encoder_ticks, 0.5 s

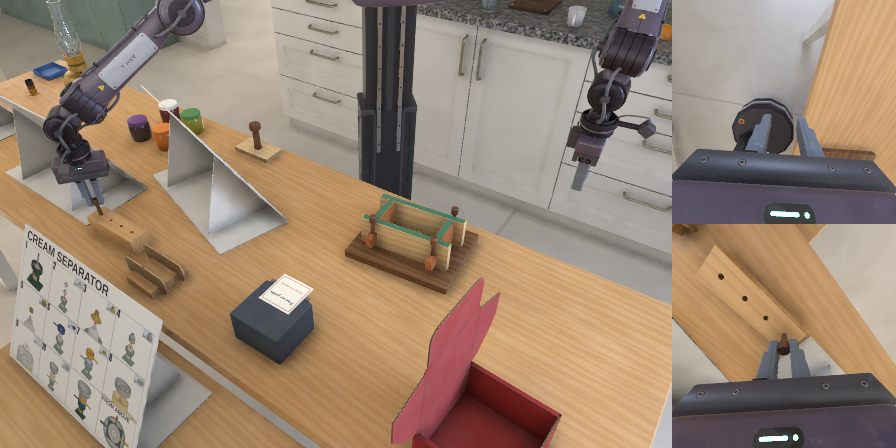R joints 32 60 -119 12 -11 53 -95, 235 -763 891, 0 1 -100, 18 -98 -1, 14. L joints 85 63 -121 99 -54 -7 -1, 408 340 971, -1 -1 -100, 81 -58 0, 34. Torso joints 947. Base. Camera 1306 -225 1666, -76 3 -65, 7 100 -4
2414,2728,697,2179,1925,2648,972,14,3011,2759,666,3171,1429,1968,2035,34,947,0,0,2048

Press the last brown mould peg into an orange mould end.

2708,2899,622,2459,1690,2513,770,0,3010,2759,666,3170,1430,1968,2034,34,947,0,0,2048
